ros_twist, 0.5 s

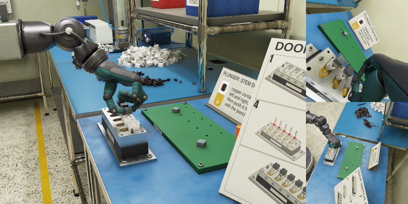R 695 -117 73, 0 -36 -93, 100 -4 2, 0, tips 18 33 104, 19 61 104, 7 33 76, -8 29 69, -17 31 61. Base. Camera 504 -839 368, 31 89 -34, 94 -34 -4

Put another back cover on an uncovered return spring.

twist: {linear: {x: 0.000, y: 0.000, z: 0.000}, angular: {x: 0.00, y: 0.00, z: 0.00}}
gripper: {position: 0.004}
thumb: {thumb_x: 0.000, thumb_y: -0.010, thumb_z: 0.000}
index: {index_x: -0.001, index_y: 0.011, index_z: 0.003}
middle: {middle_x: 0.000, middle_y: 0.000, middle_z: 0.000}
ring: {ring_x: 0.000, ring_y: 0.000, ring_z: 0.000}
little: {little_x: 0.000, little_y: 0.000, little_z: 0.000}
cmd_vel: {linear: {x: 0.000, y: 0.000}, angular: {z: 0.000}}
